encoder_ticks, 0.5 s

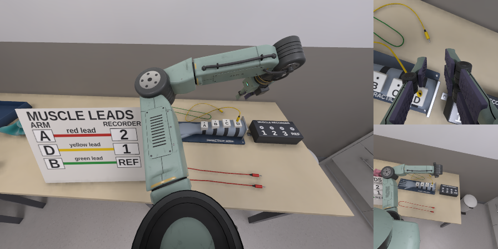R joints -21 107 73 106 -78 -100 79, 729 -250 207, 54 3 -84, 28 -95 14, 27. Torso joints 603. Base. Camera 236 1 532, 68 1 -73, 1 -100 0
1804,3262,2882,3253,1164,907,2944,27,603,0,0,2048

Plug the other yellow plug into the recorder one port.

1864,3214,2891,2939,1066,903,3051,27,601,0,0,2048
